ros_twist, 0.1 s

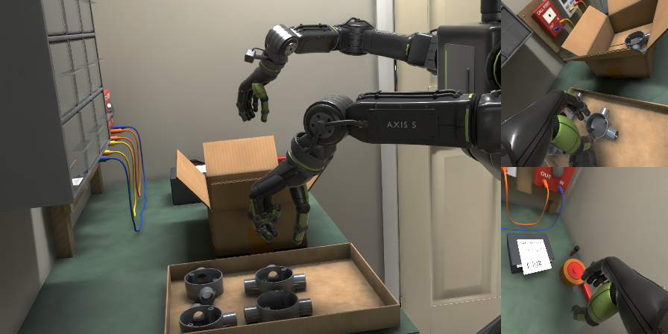R 520 -355 196, -1 1 -100, 70 -71 -1, 50, tips 15 14 124, 21 79 125, 4 79 125, -12 80 122, -28 82 109. L 505 305 106, 0 0 -100, -82 57 0, 32, tips 15 -23 124, 24 -70 125, 6 -70 125, -10 -40 66, -22 -39 59. Base. Camera 559 1201 450, -1 -97 -24, -100 3 -8

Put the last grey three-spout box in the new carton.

right_twist: {linear: {x: 0.000, y: 0.000, z: 0.000}, angular: {x: 0.00, y: 0.00, z: 0.00}}
right_gripper: {position: 0.050}
right_thumb: {thumb_x: 0.000, thumb_y: 0.000, thumb_z: 0.000}
right_index: {index_x: 0.000, index_y: 0.000, index_z: 0.000}
right_middle: {middle_x: 0.000, middle_y: 0.000, middle_z: 0.000}
right_ring: {ring_x: 0.000, ring_y: 0.000, ring_z: 0.000}
right_little: {little_x: 0.000, little_y: 0.000, little_z: 0.000}
left_twist: {linear: {x: -0.003, y: 0.033, z: -0.062}, angular: {x: -0.01, y: -0.03, z: -0.17}}
left_gripper: {position: 0.032}
left_thumb: {thumb_x: 0.000, thumb_y: 0.000, thumb_z: 0.000}
left_index: {index_x: 0.000, index_y: 0.000, index_z: 0.000}
left_middle: {middle_x: 0.000, middle_y: 0.000, middle_z: 0.000}
left_ring: {ring_x: 0.000, ring_y: 0.000, ring_z: 0.000}
left_little: {little_x: 0.000, little_y: 0.000, little_z: 0.000}
cmd_vel: {linear: {x: 0.000, y: 0.000}, angular: {z: 0.00}}
